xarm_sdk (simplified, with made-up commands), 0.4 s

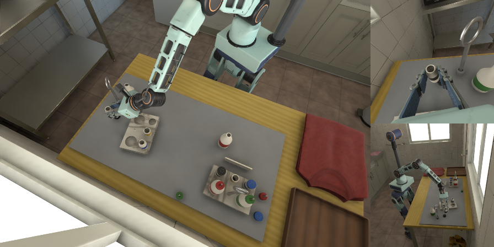R 741 -166 101, 46 -66 -60, -82 -57 -1, 32. Base. Camera 792 343 803, -32 -29 -90, -71 71 2
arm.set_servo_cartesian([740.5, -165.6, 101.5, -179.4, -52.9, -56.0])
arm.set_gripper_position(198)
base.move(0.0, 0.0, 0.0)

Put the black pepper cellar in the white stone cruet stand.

arm.set_servo_cartesian([722.0, -126.7, 106.8, -179.6, -52.6, -38.8])
arm.set_gripper_position(148)
base.move(-0.1, 0.0, 0.0)
